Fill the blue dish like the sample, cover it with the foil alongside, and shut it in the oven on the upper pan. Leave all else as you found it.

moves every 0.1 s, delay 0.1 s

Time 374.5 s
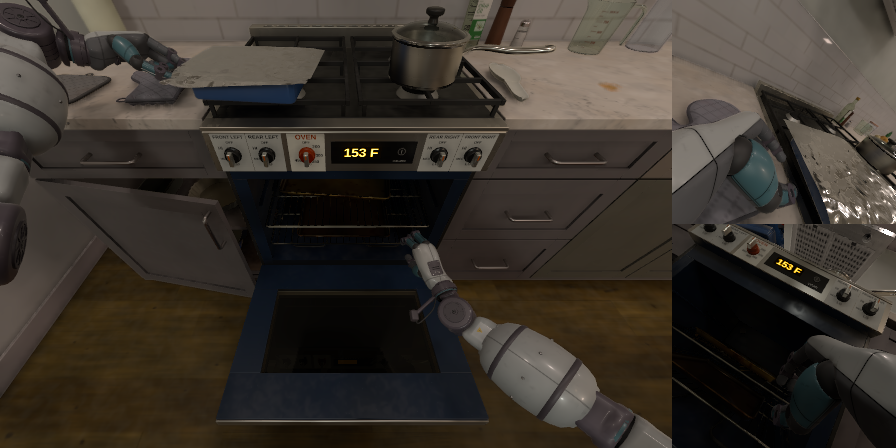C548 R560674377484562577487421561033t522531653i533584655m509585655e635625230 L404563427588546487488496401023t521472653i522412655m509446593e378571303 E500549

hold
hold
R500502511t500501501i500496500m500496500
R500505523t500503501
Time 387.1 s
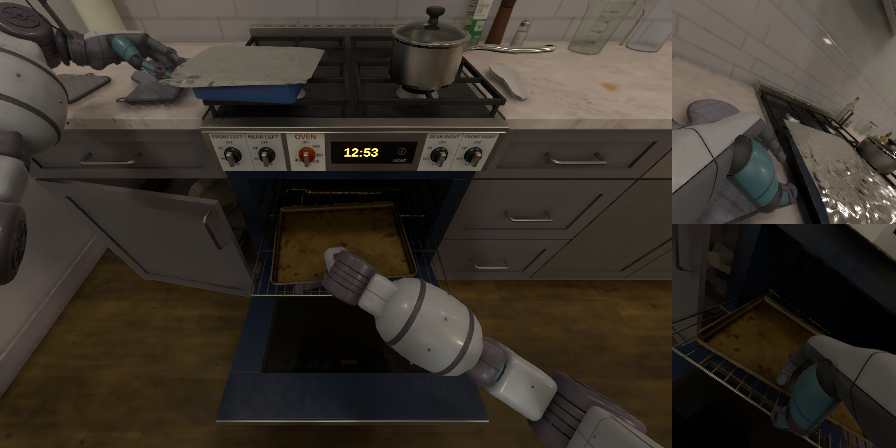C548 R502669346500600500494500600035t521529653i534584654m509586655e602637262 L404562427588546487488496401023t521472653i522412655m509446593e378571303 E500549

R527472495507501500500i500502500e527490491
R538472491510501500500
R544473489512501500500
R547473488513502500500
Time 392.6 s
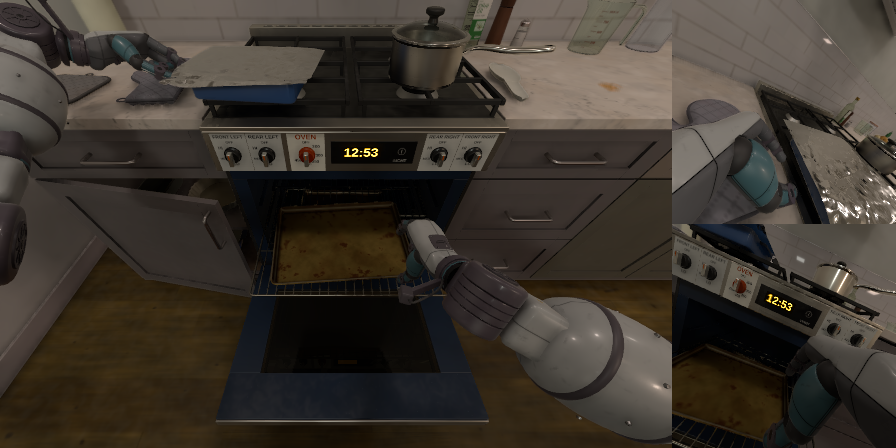C548 R540626341480591537506464593061t521502653i521613655m508554593e647610239 L404562427588546487488496401023t521472653i522412655m509446593e378571303 E500549

R493456513497499519500t500511500i500490500e506488511
R492454515497499519500t500511500i500490500e503490513
R490453516497499519500t500511500i500489500e500493516
R488452517497499518500t500510500i500489500e496495521
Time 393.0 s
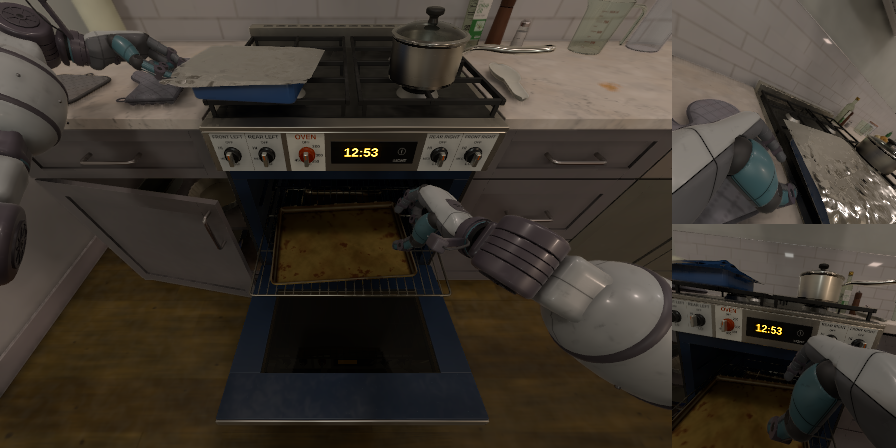C548 R536606346456584532514471595041t521516653i521600655m508554593e650605244 L404562427588546487488496401023t521472653i522412655m509446593e378571303 E500549

R486453518497499517500t500509500i500494500e492498525
R484453518496498516500t500502500i501495500
R481454518496497515500t500502500i501496500
R480454519496497514500t500503500
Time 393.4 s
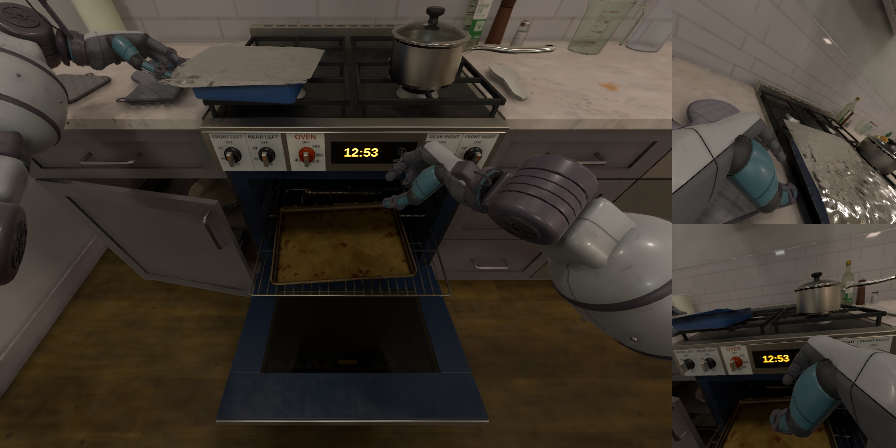C548 R529586353436572526517481597028t521524653i522591655m508554593e647603254 L404562427588546487488496401023t521472653i522412655m509446593e378571303 E500549

R479455520495497513500t500501500i500497500
R479455520495497512500t501508499i501491498m500500498e478496540
R478456521496497512500t500501500i499499500m500501500e476495540
R478458524496498512500i499502500e473496539
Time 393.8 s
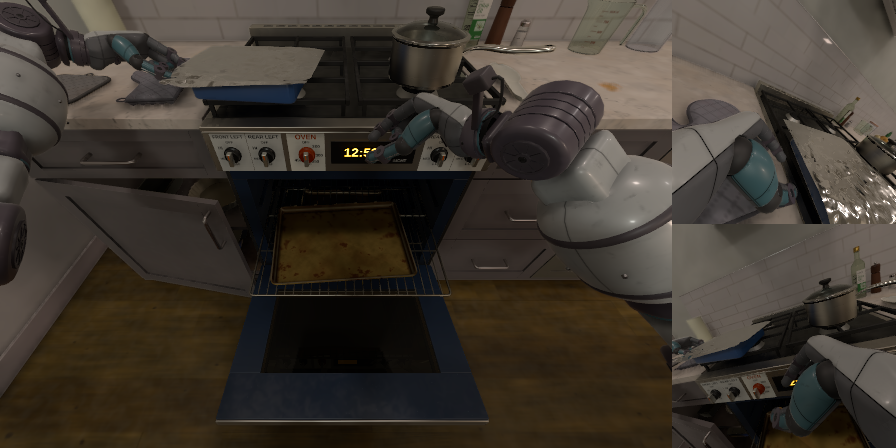C548 R519566361423561518515491598020t522529653i523585654m508554592e638603270 L404562427588546487488496401023t521472653i522412655m509446593e378571303 E500549

R477464530496498511500e470497539
R478471538497498509500t500499500
R480483545498498507500
R483494550499499505500
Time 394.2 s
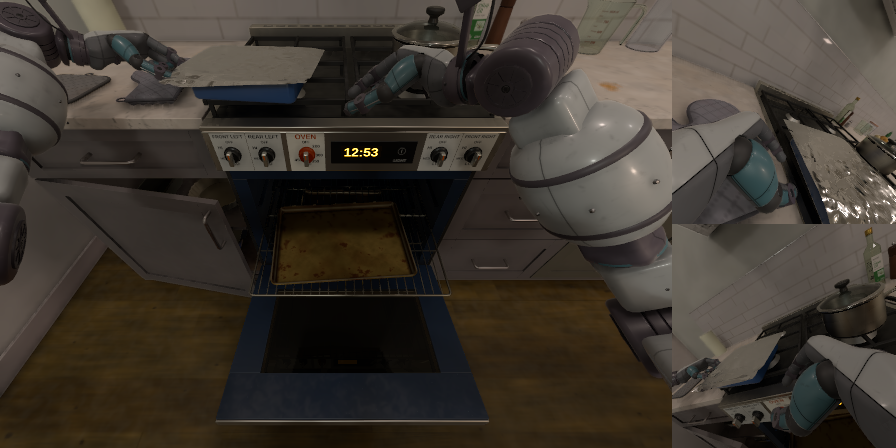C548 R510552375414550512513499599024t522528653i522588655m508555593e626601287 L404562427588546487488496401023t521472653i522412655m509446593e378570303 E500549

R486504552
R488510552500501501500
R489514552e476496519
R490514550
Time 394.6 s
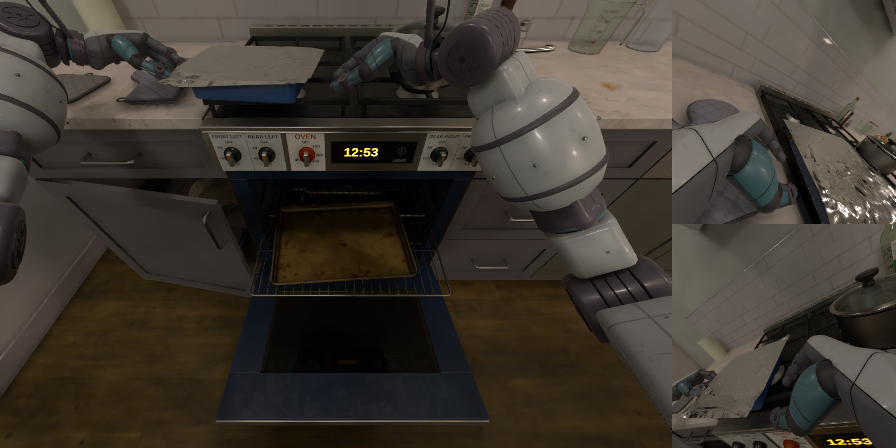C548 R504553396412547510511501599024t522527653i522588655m508555593e613599298 L404562427588546487488496401023t521472653i522412655m509446593e377570303 E500549

R492515545
R493515539
R494514531
R496512523
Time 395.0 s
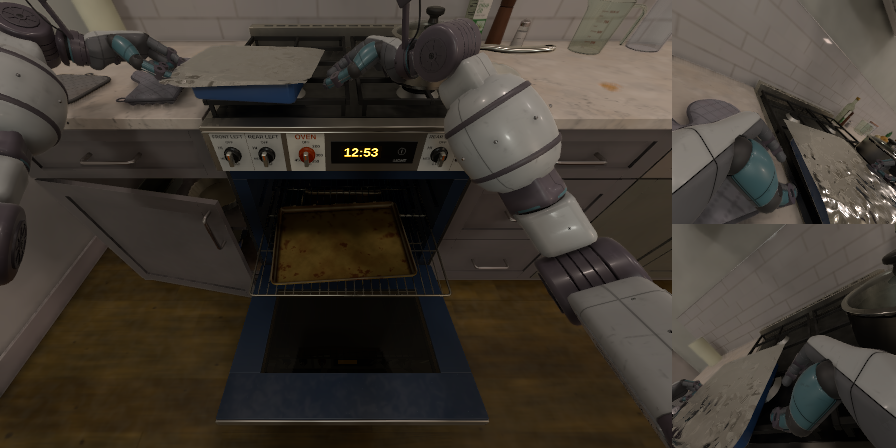C548 R500558414412547510511501599024t522528653i522589655m508555593e604597305 L404562427588547487488496401023t521472653i522412655m509446593e378571303 E500549

R499508512
hold
hold
hold
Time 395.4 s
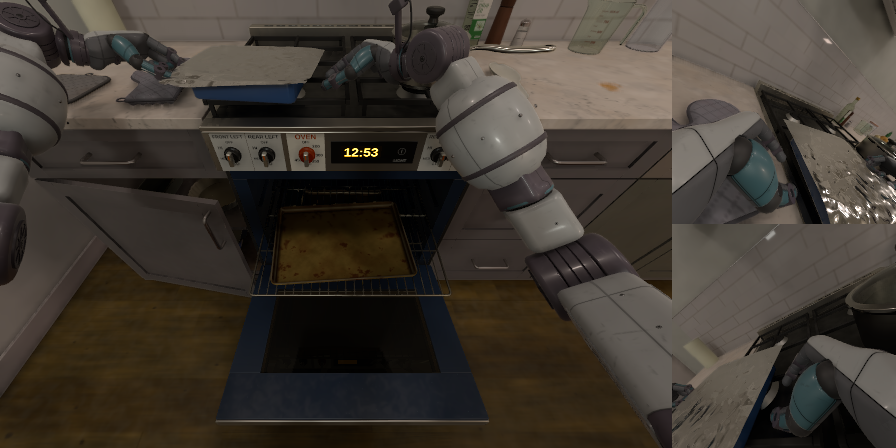C548 R499561419412547511512500599024t522527653i522589655m508555593e601597307 L404562427588546487488496401023t521472653i522412655m509446593e378570303 E500549

hold
hold
R493501501 L508501502501500500500
R485501502 L517502504502500500500
R479501503 L522503505502500500500
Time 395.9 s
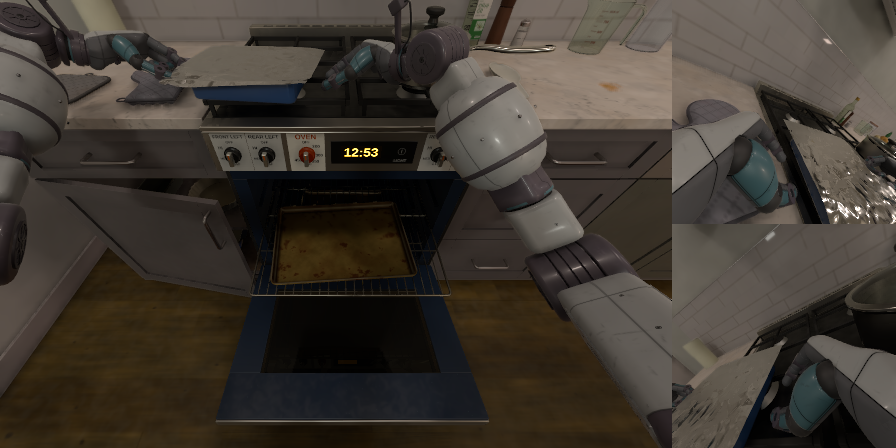C548 R498561419412547511513500599024t521527653i522589655m508555593e600598307 L405562427588546488488497401023t521472653i522412655m509446593e378571303 E500549

R479502504 L522504505502500500500
R480502502e489498506 L519503503502500500500
R484501501 L516502501
R488500501 L513501500
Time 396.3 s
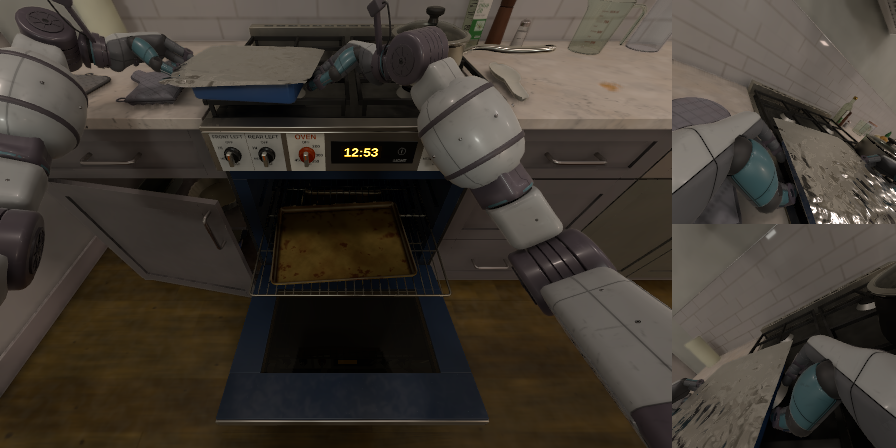C548 R490562420413547511512500599024t522527653i522589655m508555593e594597309 L414564429588547489488499401023t521472653i522412655m509446593e380575304 E500549

R489501501 L511501499
L506501499
L505501499500501500500
R496501500t501501500 L505501500
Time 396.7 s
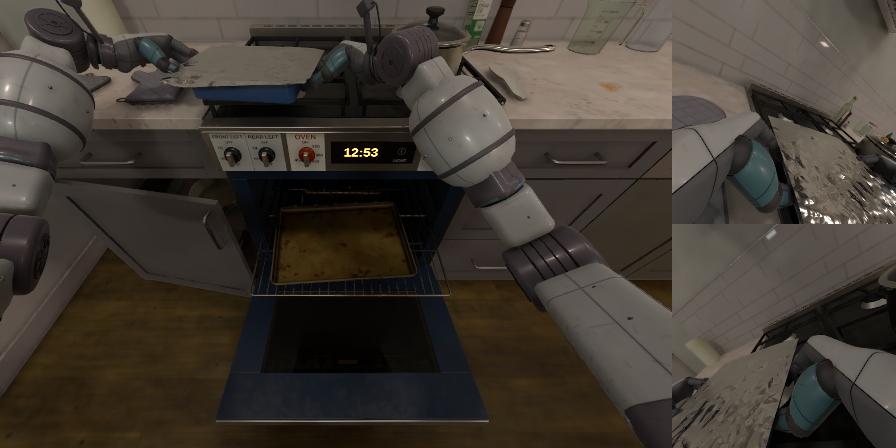C548 R486562421413547511513500599024t521527653i522588654m508555593e592597311 L417564429588547490489500401023t521472653i522411654m509446593e381577303 E500549

hold
R496500500 L505500500
R496493500i500501501 L505493499
R496484500 L505484499i500502501
R496476498t502501501 L505475497
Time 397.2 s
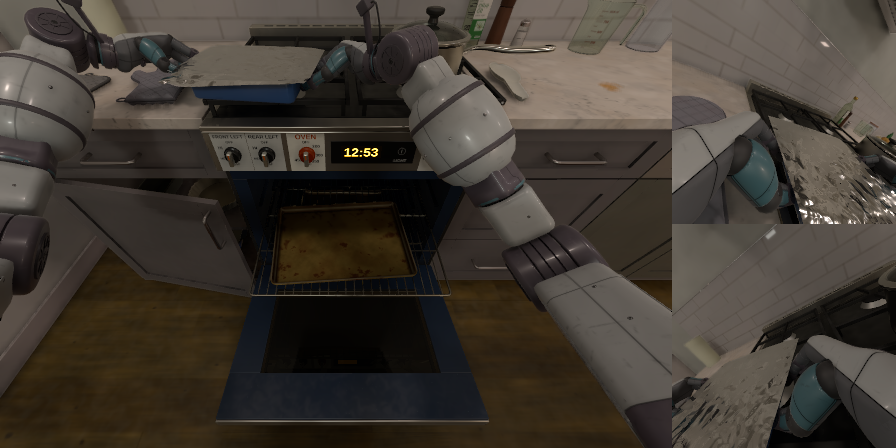C548 R487561421413547511513500599024t520527653i522588655m508555593e592597311 L417563429588547490489499401023t521472653i522411655m509446593e381576303 E500549

R497473493500499501500t502501501 L506471493
R500472485500498501500i500499500 L509472483500501500500t502500501i501503500
R504476476 L512476472i501503499e483506484
R506484467500497500500t504501500 L514485461500501500500
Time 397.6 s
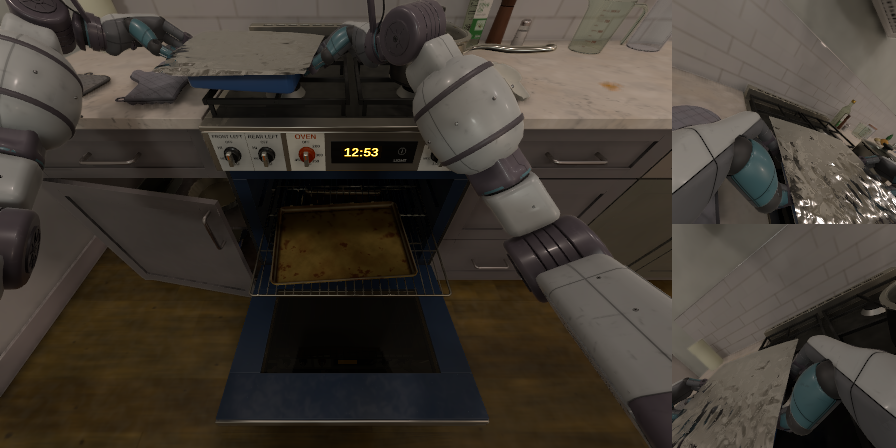C548 R487552418413547511513501599024t519528654i522590655m508555593e592593312 L417554427587548491490499401024t520473653i522411655m509446593e379574302 E500549

R508492461500497500500i501498500e521505488 L515492455500500499500t503499500
R509496458500497500500i500498499e523507485 L516496453500500499500i501504499
R509496458500497501500t506501500i501497499e522508484 L516497452500500499500
R509496458500497501500 L516497452t504499500i501504500
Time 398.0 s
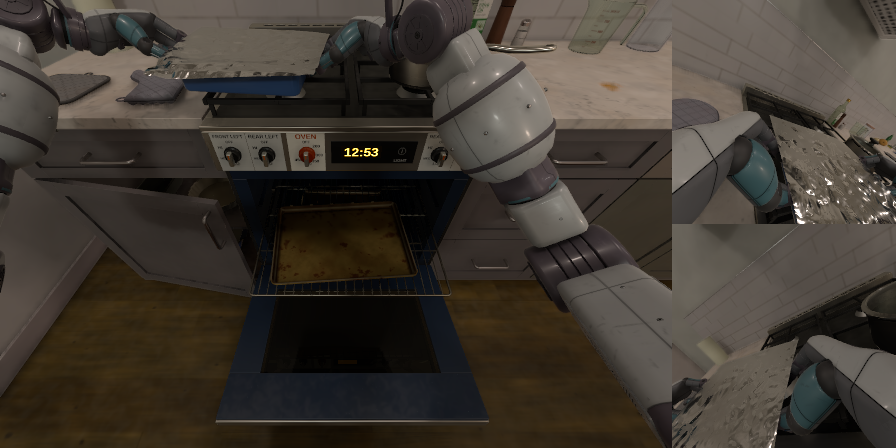C548 R492549404413548509511501599024t519528654i522589655m508555593e601595308 L422551411588548493492499400024t520473653i522411655m509446593e368582289 E500549

R510497458500497500500 L516498452500500499500
R510497458500497500500t507502500 L515498452
R510497458500497500500 L515498452500500500500t504499500i501504500
R510497458500497500500t507502499 L515497452500500500500
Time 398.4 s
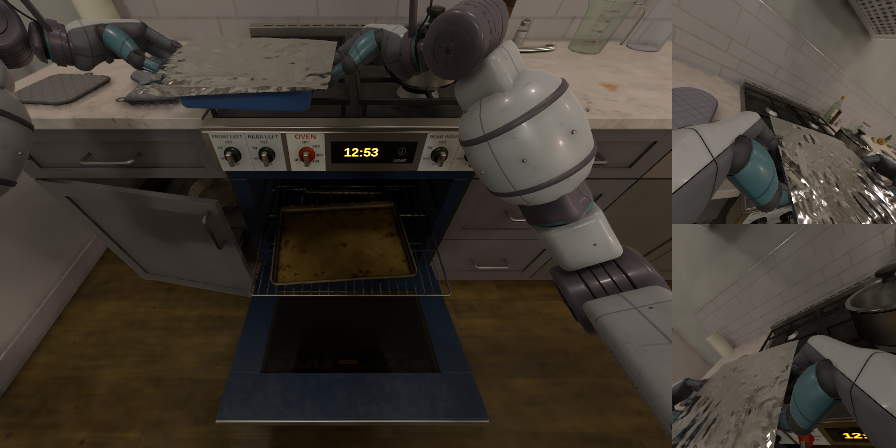C548 R497549387412547506508501600024t519527653i522588654m508555593e610599300 L427551392588547495495499400024t520473653i522411655m509446593e359588274 E500549

R510497458500497500500t508502499i500499500 L515497452500500500500
R510496458e522502481 L515498452499500500500
R510497458500498500500t505501500e523501481 L515498453499500500500t503498500
R511497458500497500500t502504500i500497500m500499499e522501480 L515498453500500500500
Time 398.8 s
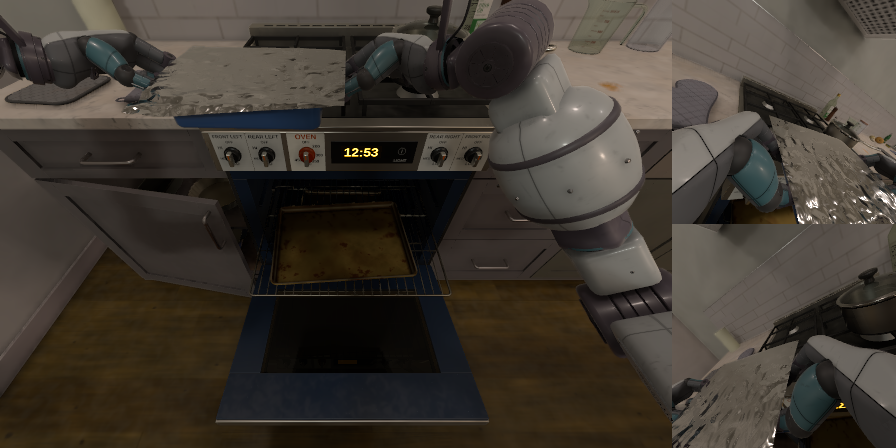C548 R502549370412547504505501600024t521527652i522588654m508555593e619601292 L432551373588547497498499400024t521473653i522412655m509446593e351589258 E500549

R511500459t502508499i501494499m500499496e521503479 L516500453500500500500
R512503460500497500500t501509499i501492499e522503475 L516504454500499500500
R513509461i501493499m500500496e523505470 L517510455t503497500
R515516466500497501500t502505500i501495499m500500496e524507465 L518517460500500500500
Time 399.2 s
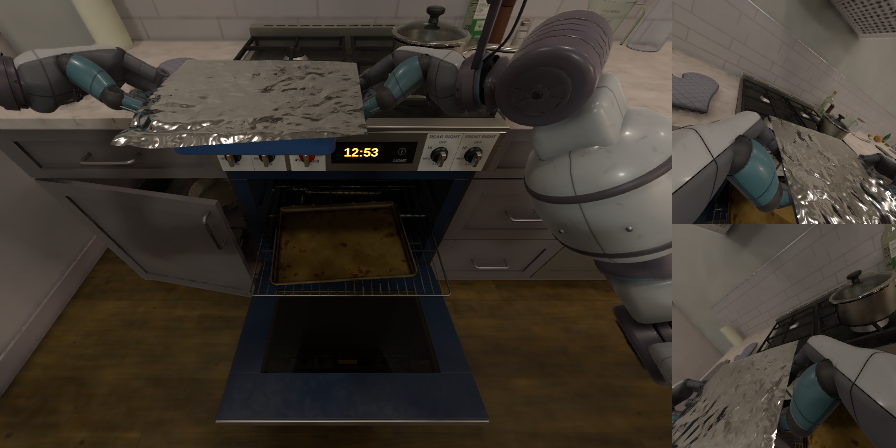C548 R507549354412547501502501600021t520529652i522587654m508554590e629602282 L438551355588547500500499400024t521473653i522412655m509446593e344587242 E500549

R516524471500497501500t502503500m500500496e525509459 L519524466500499500500
R516532479500497500500t502501500i500498500m500500496 L520532475
R516537485i500499500m500501497 L519537482499500500500i500502499
R514542492500498500500t502500500i500501500m500501500 L517541489499500500500
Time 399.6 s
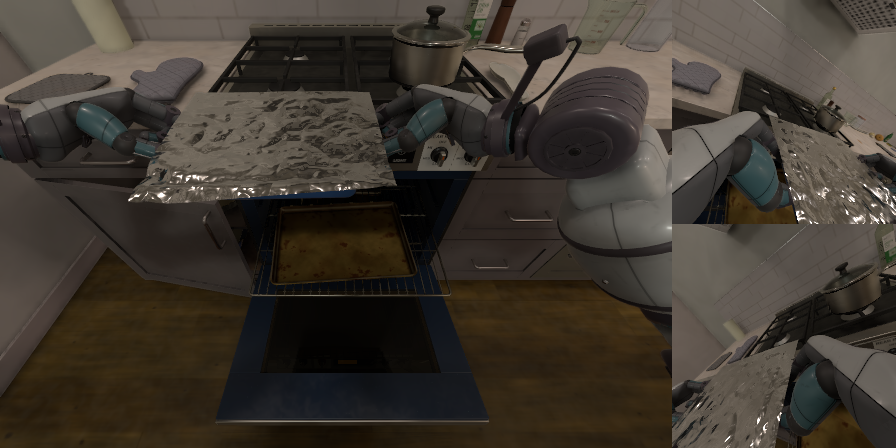C548 R514559342412547499499501600019t519530652i523585654m508554585e639605266 L445561341588547502503500400024t521473653i522412655m509446593e343591228 E500549

R513543497500498500500m500500503 L516542495t503496499
R513543499500498500500t502499501m500499504 L516542498500500500500
R514543500500498500500i500501501m500500504 L516543498
R514543500 L516543498500499500500
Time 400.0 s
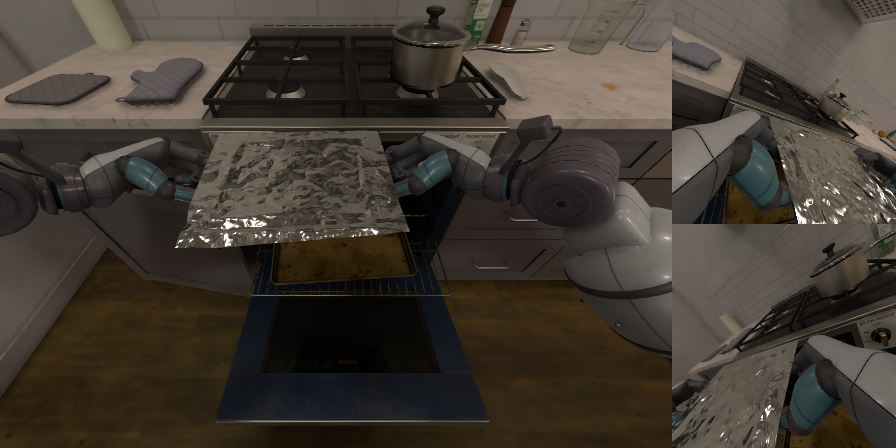C548 R520577341412547497497501600020t519530653i522586654m508554586e645609249 L451579338588547503504499400023t522472653i522412654m509446593e347600221 E500549

R513543500t502500500i500500501m500500502 L516543498t503498500
R513543500501499500500t502501500i500499500 L516543498
R513543499501498500500m500500501 L515543498500499501500
R513543500t502500500i500501500m500500501 L516543498i501502500
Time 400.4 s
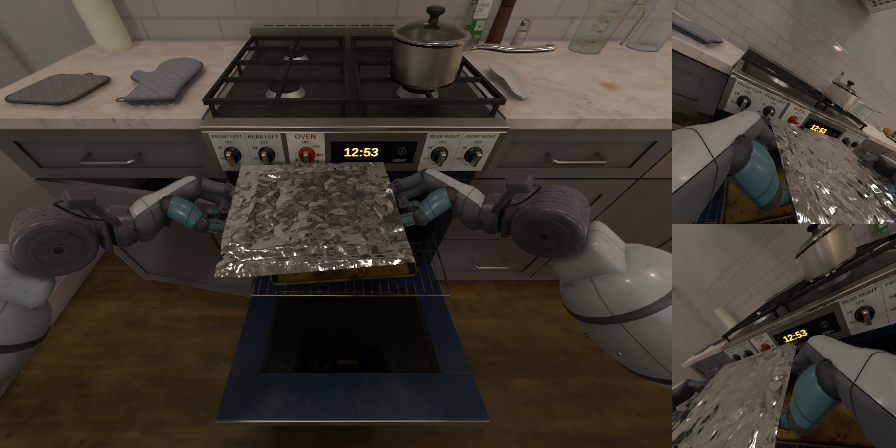C548 R526595341412547496496501600021t519529653i522586655m508554589e648610236 L457597338588547504505499400023t522472653i522412654m509446593e353609216 E500549

R513542500t502501500i500499500 L516542499500499500500i500502501
R513542500500498500500m500500501 L515543499t503498501
R513543500m500500501 L515544499
R513543500 L516543499500499500500
